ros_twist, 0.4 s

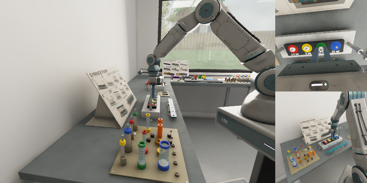R 434 -384 89, -1 1 -100, -33 -94 0, 17. Camera 679 421 338, -17 -95 -26, -98 18 -1

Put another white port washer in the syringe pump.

twist: {linear: {x: 0.001, y: -0.001, z: -0.034}, angular: {x: 0.00, y: 0.00, z: 0.00}}
gripper: {position: 0.000}
